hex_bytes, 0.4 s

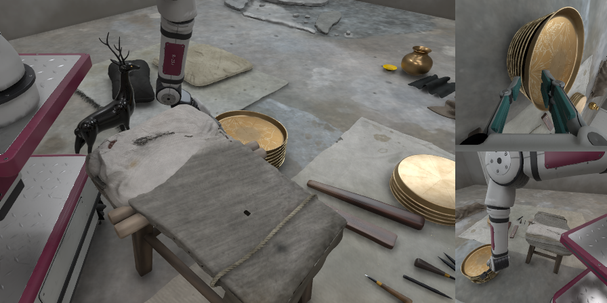R -38 647 915, 50 82 28, 72 -57 40, 38. Camera 799, 1 62 79, 100 -1 0

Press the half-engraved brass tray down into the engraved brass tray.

8008286C2800800800AEA
